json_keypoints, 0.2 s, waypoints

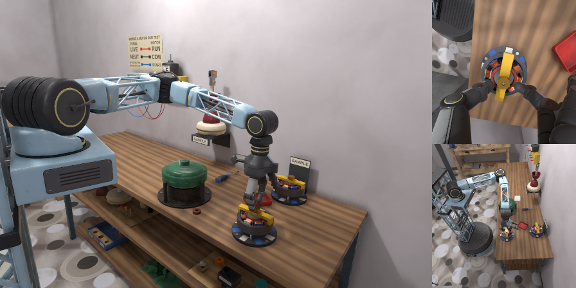R 623 -164 129, 0 -1 -100, 91 40 -1, 41, tips 0 -33 175, 30 124 157, 0 31 178, -30 125 157. Base. Camera 13 -741 583, 57 77 -29, 81 -59 3
{"arm": {"points": [623.1, -163.0, 249.5, 594.8, -176.4, 129.7, 650.5, -151.7, 129.2], "thumb": [0.0, -33.4, 175.4], "index": [30.3, 124.3, 157.1], "middle": [0.0, 30.9, 178.2], "ring": [-30.3, 124.9, 156.6]}, "base": [0.0, 0.0, 0.000]}

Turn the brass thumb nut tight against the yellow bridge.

{"arm": {"points": [622.8, -163.9, 235.9, 595.8, -179.0, 116.1, 649.1, -151.0, 115.7], "thumb": [0.0, -34.4, 175.3], "index": [30.3, 123.9, 157.7], "middle": [0.0, 31.2, 178.3], "ring": [-30.3, 124.7, 157.3]}, "base": [0.0, 0.0, 0.001]}
